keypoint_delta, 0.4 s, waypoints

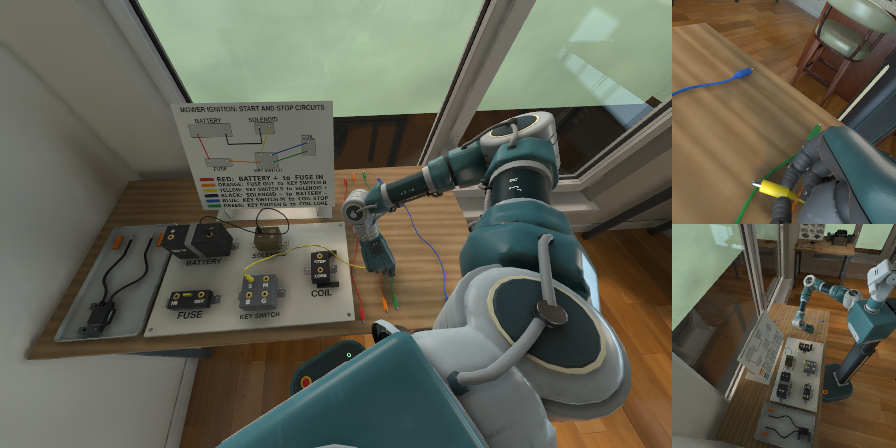R 146 634 258, 23 97 8, 32 0 -95, 0, tips 18 35 106, 19 56 108, 7 44 66, -10 41 58, -21 41 53. Base. Head -29 57. Camera 645, 0 84 54, 100 0 0

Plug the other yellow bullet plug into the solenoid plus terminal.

R496466507466505493461506492t501506498i501495497m500501498r499501498l500501498 B500500500 E501500
